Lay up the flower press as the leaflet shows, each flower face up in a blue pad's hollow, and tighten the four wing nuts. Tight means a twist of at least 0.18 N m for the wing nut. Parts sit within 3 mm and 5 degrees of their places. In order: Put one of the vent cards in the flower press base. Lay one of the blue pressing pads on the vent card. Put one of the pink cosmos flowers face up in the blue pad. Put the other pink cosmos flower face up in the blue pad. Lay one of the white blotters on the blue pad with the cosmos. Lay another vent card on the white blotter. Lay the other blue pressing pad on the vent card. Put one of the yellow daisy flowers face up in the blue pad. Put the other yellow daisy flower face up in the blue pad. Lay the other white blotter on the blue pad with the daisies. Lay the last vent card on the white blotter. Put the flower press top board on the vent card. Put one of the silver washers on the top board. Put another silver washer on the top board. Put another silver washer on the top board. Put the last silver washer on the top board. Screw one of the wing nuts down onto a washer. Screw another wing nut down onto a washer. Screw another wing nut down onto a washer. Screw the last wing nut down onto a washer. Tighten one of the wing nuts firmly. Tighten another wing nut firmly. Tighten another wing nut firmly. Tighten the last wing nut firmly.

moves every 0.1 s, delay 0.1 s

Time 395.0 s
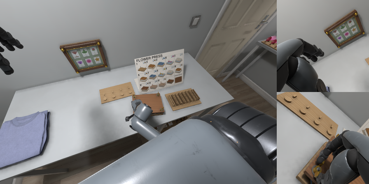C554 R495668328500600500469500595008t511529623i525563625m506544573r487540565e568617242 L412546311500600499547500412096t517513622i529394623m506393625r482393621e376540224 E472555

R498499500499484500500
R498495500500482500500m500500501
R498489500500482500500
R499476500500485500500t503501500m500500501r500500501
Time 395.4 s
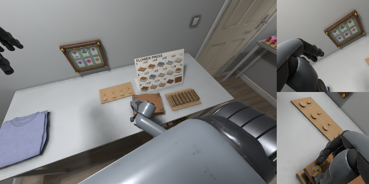C555 R495667327500600500448500586009t514528624i525563625m506544574r487540565e576616249 L412545311500600499547500412096t517513622i529394623m506393625r482393621e375540224 E472555

R501466500500489500500t503499500i500503500m500500501
R505461497500494500500t501496500i501504500
R508462493t500498500i500503500
R509472491t499493500i500506500
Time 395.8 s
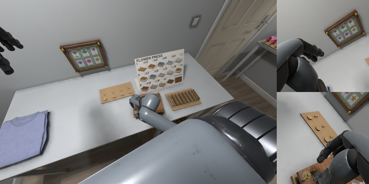C554 R496654327500600501434499575010t517528624i525565625m506544575r487540566e584613255 L412546311500600499547499412096t517513622i529394623m506393625r482393621e376540224 E472555

R509483490t499489500i501511500e510493497
R508488490t500489500i501511500
R507489491t500492500
R506488491e495501481
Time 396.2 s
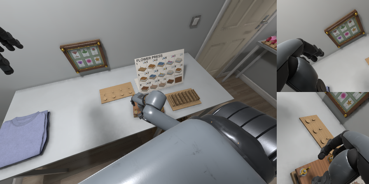C554 R499644323500600501434499575025t517518624i526576625m506544575r487540566e588610253 L412545311500600499547500412096t517513622i529394623m506393625r482393621e376540224 E472555

R506488491t500501500i500499500e463511452
R505491492t500496500i500504500e431514432
R504494494t500494500i500506500e423506440
R502498497499500499500e451500469
